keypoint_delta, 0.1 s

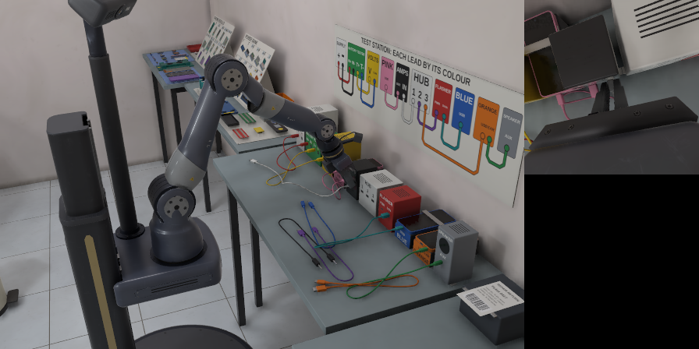R 239 778 1484, 42 90 14, 33 -1 -94, 11. Base. Camera 1638, -2 45 89, 100 4 0

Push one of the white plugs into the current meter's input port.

R499500500497500509503499490
